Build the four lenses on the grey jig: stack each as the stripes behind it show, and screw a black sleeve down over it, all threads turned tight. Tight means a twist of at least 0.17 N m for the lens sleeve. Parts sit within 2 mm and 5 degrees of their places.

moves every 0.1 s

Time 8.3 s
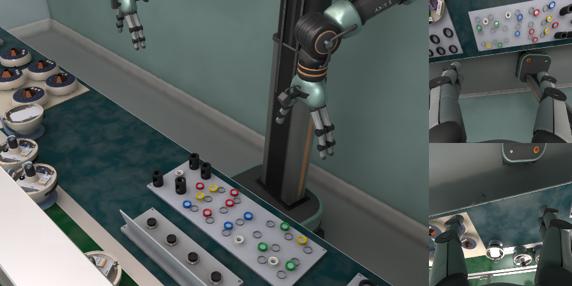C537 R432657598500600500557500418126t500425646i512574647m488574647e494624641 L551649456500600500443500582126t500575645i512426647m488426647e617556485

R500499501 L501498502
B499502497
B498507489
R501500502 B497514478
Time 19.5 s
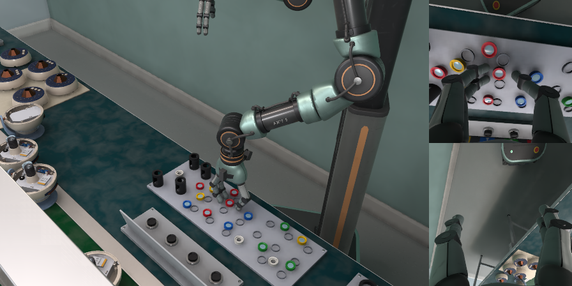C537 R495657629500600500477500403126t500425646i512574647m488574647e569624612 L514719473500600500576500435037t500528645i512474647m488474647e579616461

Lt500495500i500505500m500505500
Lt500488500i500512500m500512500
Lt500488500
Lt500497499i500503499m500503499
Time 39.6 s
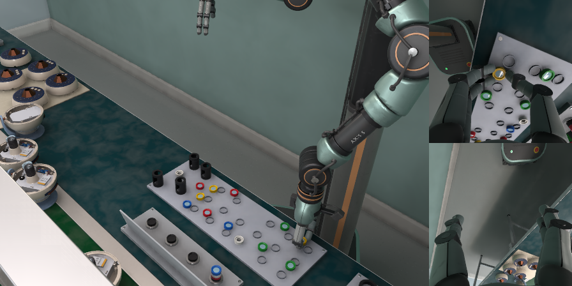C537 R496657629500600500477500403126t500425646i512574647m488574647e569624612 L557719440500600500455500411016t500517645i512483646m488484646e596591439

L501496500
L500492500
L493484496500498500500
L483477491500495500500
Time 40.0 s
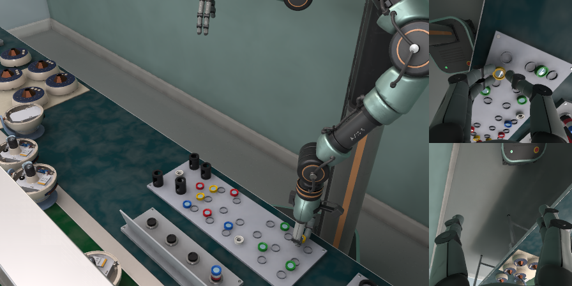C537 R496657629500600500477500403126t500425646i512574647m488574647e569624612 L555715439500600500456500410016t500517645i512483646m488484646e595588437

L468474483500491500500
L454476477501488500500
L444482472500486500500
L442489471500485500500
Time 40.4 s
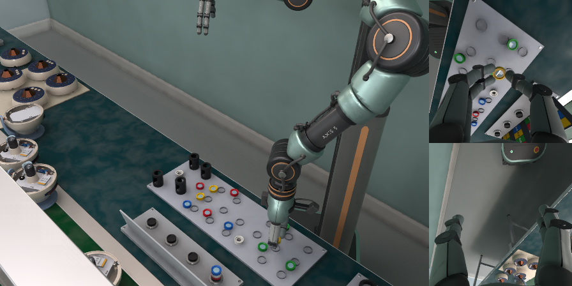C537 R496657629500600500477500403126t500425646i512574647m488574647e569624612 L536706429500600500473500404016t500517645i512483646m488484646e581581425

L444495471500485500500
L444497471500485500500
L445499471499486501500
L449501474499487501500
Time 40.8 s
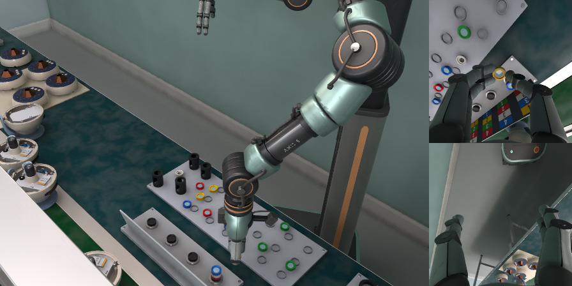C537 R496657629500600500477500403126t500425646i512574647m488574647e569624612 L513706416500600500494500400016t500517645i512483646m488484646e567587425

L462502481500490500500
L476502488500493500500
L490501495
L499499499
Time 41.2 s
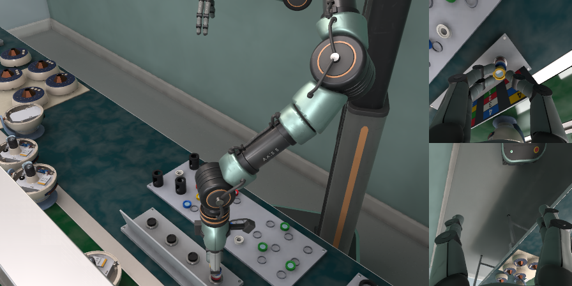C537 R495657629500600500477500403126t500425646i512574647m488574647e569624612 L503707412500600501502501400016t500517645i512483646m488484646e559594430

hold
hold
hold
hold
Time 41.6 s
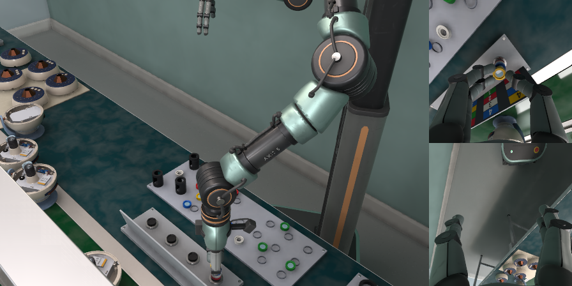C537 R496657629500600500477500403126t500425646i512574647m488574647e569624612 L504707412500600500502500400016t500517645i512483646m488484646e559594429

L501502500
L503505500
L503505500
L502504501
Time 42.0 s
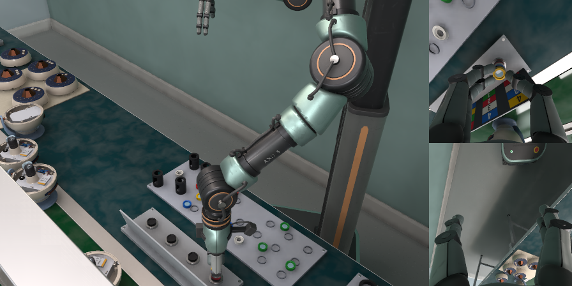C537 R495657629500600500477500403126t500425646i512574647m488574647e569624612 L504709411500600500502500400016t500517645i512483646m488484646e559596431

L501502501
L501501501
hold
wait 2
L501500500500499500500t500499500i500501500m500501500
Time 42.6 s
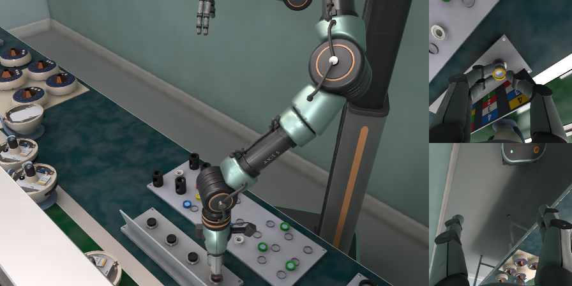C537 R495657629500600500477500403126t500425646i512574647m488574647e569624612 L504709412500600500502500400016t500517645i512483646m488484646e559597431

L501500500500498500500t500501500i500501500m500501500
Lt500502500i500498500m500498500
Lt500503500i500497500m500497500
L501499500t500504500i500495500m500495500
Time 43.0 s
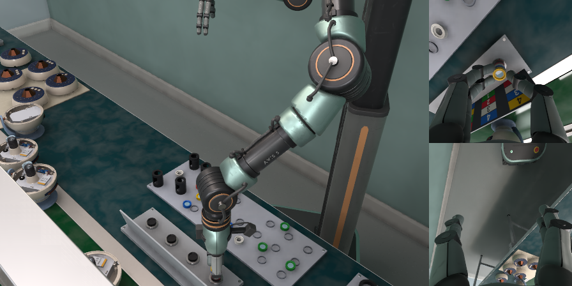C537 R495657629500600500477500403126t500425646i512574647m488574647e569624612 L504710411500600500504500400019t500519645i512482646m488483646e559597432

L501497501t500508500i500492500m500491500
L501494501t500511500i500490500m500489500
L502492501i500491500
L501489502500499500500m500494500
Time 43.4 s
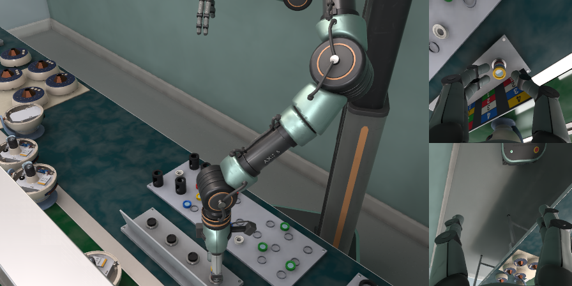C537 R495657629500600500477500403126t500425646i512574647m488574647e569624612 L504708411500600500504500400039t500529645i512473646m488473647e559595430

L501487507500496500500
L499489519500489500500t500501500
L499494533500481500500
L498497548500473500500
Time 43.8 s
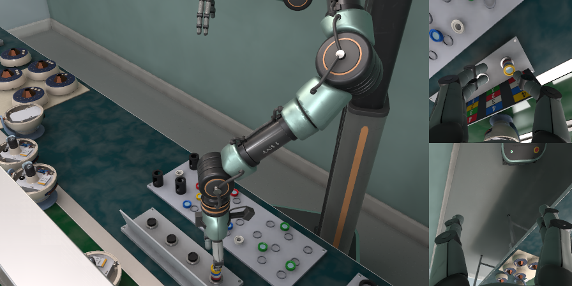C537 R496657629500600500477500403126t500425646i512574647m488574647e569624612 L503705418500600500518500402044t500531645i512470646m488470647e562593428

L498498558500466500500
L496499562500463500500
L496499563500463501500
L496499564500462500500
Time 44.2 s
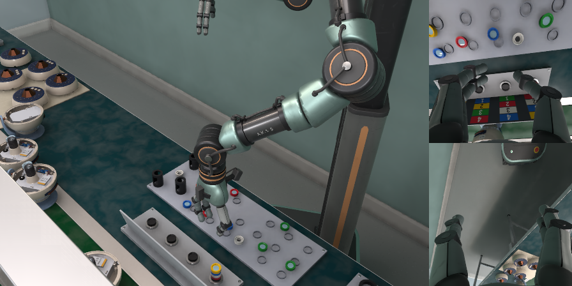C537 R496657629500600500477500403126t500425646i512574647m488574647e569624612 L502704443500600500563500422044t500531645i512470646m488470647e567601436

L497499563500462500500
L497499565500461500500
L497499565500462500500
L496499564500462500500
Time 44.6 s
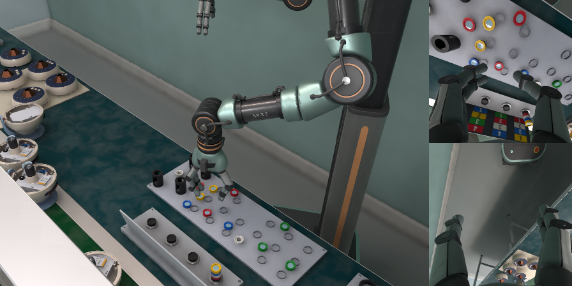C537 R495657629500600500477500403126t500425646i512574647m488574647e569624612 L500704469500600500594500466044t500531645i512470646m488470647e570614453

L497500563500463500500
L497503561500464500500
L497507559500465500500
L498508545500473500500
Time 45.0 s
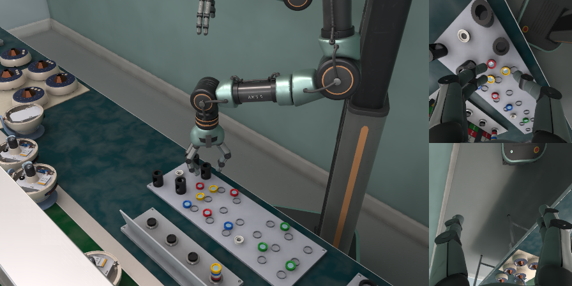C537 R496657629500600500477500403126t500425646i512574647m488574647e569624612 L498706495501600500599500517044t500531645i512470646m488470647e571623478

L499506529500483501500
L500503513500492501500
L501501504501497500500
hold
